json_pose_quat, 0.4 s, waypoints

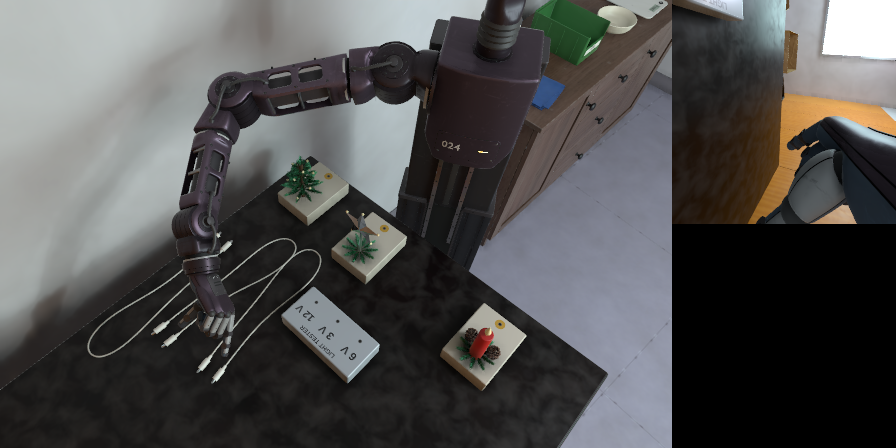R 573 -380 1198, 73 -22 -65, 30 96 0, 61, tips 13 -11 103, 13 89 104, 5 36 63, -9 34 56, -18 33 50. Base. Camera 856 -52 2071, -55 -16 -82, -28 96 0
{"arm": {"position": [0.573, -0.380, 1.198], "rotation": [0.413, 0.136, 0.898, -0.063], "gripper": 0.061, "thumb": [0.013, -0.011, 0.103], "index": [0.013, 0.089, 0.104], "middle": [0.005, 0.036, 0.063], "ring": [-0.009, 0.034, 0.056], "little": [-0.018, 0.033, 0.050]}, "base": [0.000, 0.000, 0.000]}

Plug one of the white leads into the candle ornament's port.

{"arm": {"position": [0.568, -0.374, 1.175], "rotation": [0.428, 0.066, 0.900, -0.055], "gripper": 0.036, "thumb": [0.013, 0.007, 0.104], "index": [0.013, 0.070, 0.105], "little": [-0.018, 0.032, 0.050]}}
